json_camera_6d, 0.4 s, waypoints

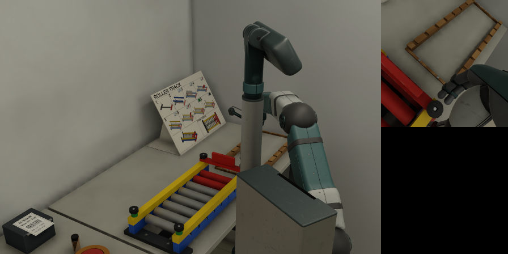R 205 111 1712, -32 95 4, 41 10 91, 40, tips 15 19 124, 24 74 125, 6 75 125. Base. Camera 955, -2 -91 -41
{"arm": {"position": [0.205, 0.111, 1.712], "rotation": [-0.855, -0.307, 0.417, 0.407, 0.101, 0.908], "gripper": 0.040, "thumb": [0.015, 0.019, 0.124], "index": [0.024, 0.074, 0.125], "middle": [0.006, 0.075, 0.125]}, "base": [0.000, 0.000, 0.000]}

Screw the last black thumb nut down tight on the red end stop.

{"arm": {"position": [0.206, 0.109, 1.712], "rotation": [-0.713, -0.304, 0.633, 0.572, 0.271, 0.774], "gripper": 0.040, "thumb": [0.015, 0.020, 0.124], "index": [0.024, 0.075, 0.125], "middle": [0.006, 0.075, 0.125]}, "base": [0.000, 0.000, 0.000]}
